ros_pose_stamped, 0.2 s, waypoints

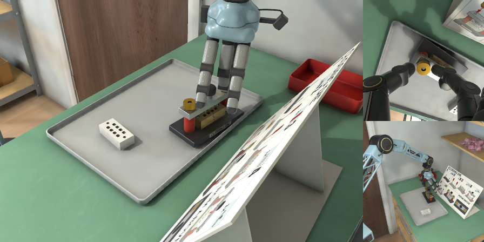R 849 23 104, -1 -1 -100, 3 -100 1, 30, tips 0 -28 176, 30 124 157, 0 25 178, -30 125 157. Camera 968 -665 538, -24 74 -63, 95 31 0
pose: {position: {x: 0.8494, y: 0.0226, z: 0.1039}, orientation: {x: 1.000, y: 0.017, z: -0.004, w: 0.003}}
gripper: {position: 0.0295}
thumb: {thumb_x: 0.0000, thumb_y: -0.0278, thumb_z: 0.1757}
index: {index_x: 0.0303, index_y: 0.1243, index_z: 0.1571}
middle: {middle_x: 0.0000, middle_y: 0.0251, middle_z: 0.1778}
ring: {ring_x: -0.0303, ring_y: 0.1249, ring_z: 0.1566}

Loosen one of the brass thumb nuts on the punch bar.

pose: {position: {x: 0.8493, y: 0.0220, z: 0.1033}, orientation: {x: 0.999, y: 0.039, z: -0.004, w: 0.003}}
gripper: {position: 0.0095}
thumb: {thumb_x: 0.0000, thumb_y: -0.0228, thumb_z: 0.1757}
index: {index_x: 0.0303, index_y: 0.1243, index_z: 0.1572}
middle: {middle_x: 0.0000, middle_y: 0.0211, middle_z: 0.1778}
ring: {ring_x: -0.0303, ring_y: 0.1255, ring_z: 0.1565}
